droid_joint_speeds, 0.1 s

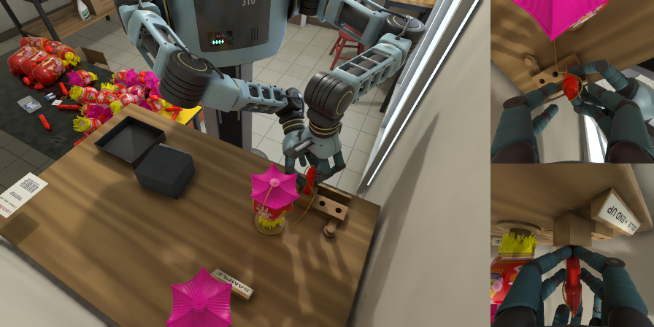R joints 85 -12 -121 91 26 -91 33, 488 95 874, 89 -4 -45, 4 100 -1, 1, tips 19 -8 130, 19 10 130, -19 15 131, -19 -14 129. L joints 83 29 -83 92 -98 99 -100, 488 111 931, -1 11 -99, -95 -30 -3, 42, tips 18 29 131, 19 -29 131, -19 -30 131, -19 32 132. Torso joints 672. Base. Camera 849 -162 1465, -61 15 -78, 26 97 -1

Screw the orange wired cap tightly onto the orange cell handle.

[0.00, 0.00, 0.00, 0.00, 0.00, 0.00, 0.00, 1.00, 0.000, 0.000, 0.000, 0.000, 0.000, 0.000, 0.000, 0.000, 0.000, 0.000, 0.000, 0.000, 0.00, 0.00, 0.00, 0.00, 0.00, 0.00, 0.00, 0.62, 0.000, 0.000, 0.000, 0.000, 0.000, 0.000, 0.000, 0.000, 0.000, 0.000, 0.000, 0.000, 0.000, 0.000, 0.000, 0.00]
